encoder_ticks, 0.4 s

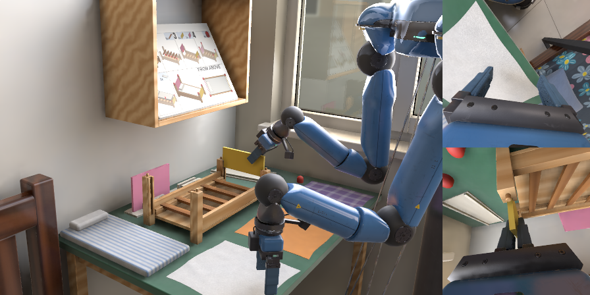R joints 14 -11 138 -17 -91 22, 421 -371 887, 48 -43 -77, 67 74 0, 11. L joints 0 10 104 0 -115 0, 486 219 786, 0 0 -100, 0 100 0, 94. Torso joints 596. Base. Camera 706 1154 1399, -11 -95 -29, -99 10 2
2212,1920,3621,1854,1018,2296,11,2053,2167,3234,2048,743,2043,94,596,0,0,2048

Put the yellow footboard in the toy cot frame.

2212,1908,3607,1854,1044,2303,0,2053,2167,3234,2048,743,2043,94,596,0,0,2048
